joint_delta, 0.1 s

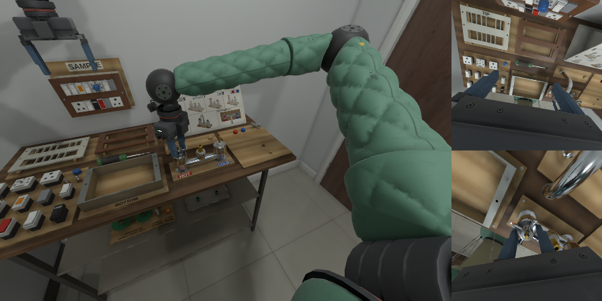R joints 112 37 -104 122 104 -81 36, 612 -58 945, 0 0 -100, 72 -70 0, 37. L joints 122 36 -104 86 -65 98 -132, 828 187 1176, 0 0 -100, 0 -100 0, 110. Torso joints 522. Base. Head -23 38. Camera 143 -33 1293, 72 -31 -62, -39 -92 0

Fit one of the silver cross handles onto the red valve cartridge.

R499500500500500500500505 B500500500
